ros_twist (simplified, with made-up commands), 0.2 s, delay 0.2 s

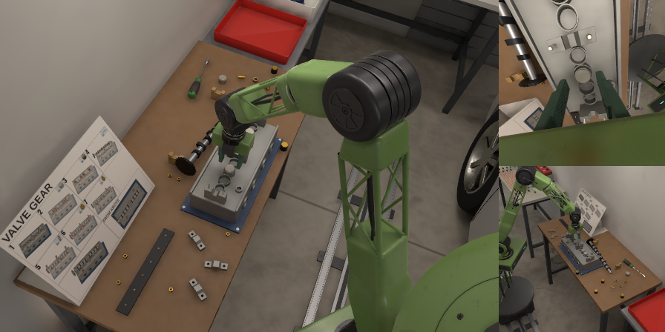R 672 128 134, 0 0 -100, -74 -67 0, 47. Base. Camera -2 523 1205, 48 -33 -81, -44 -89 11

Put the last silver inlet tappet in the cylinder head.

twist: {linear: {x: 0.181, y: -0.077, z: 0.037}, angular: {x: 0.00, y: 0.00, z: 0.00}}
gripper: {position: 0.047}
cmd_vel: {linear: {x: 0.000, y: 0.000}, angular: {z: 0.00}}
